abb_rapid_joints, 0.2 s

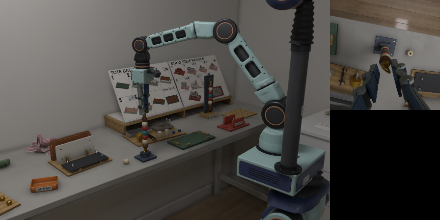R joints -9 33 19 73 -10 76 8, 558 200 235, -1 1 -100, -32 95 1, 25. Torso joints 330. Base. Camera -505 1171 677, 66 -69 -30, -72 -69 -1
MoveAbsJ [-8.6,32.8,18.8,73.3,-9.8,75.7,8.2], vmax, fine, tool0;
g_MoveTo 24.8;
Set_torso [329.6];
Set_base [0.0,0.0,0.0];

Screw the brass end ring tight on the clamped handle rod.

MoveAbsJ [-8.6,32.7,18.8,73.4,-9.8,75.6,8.2], vmax, fine, tool0;
g_MoveTo 0.0;
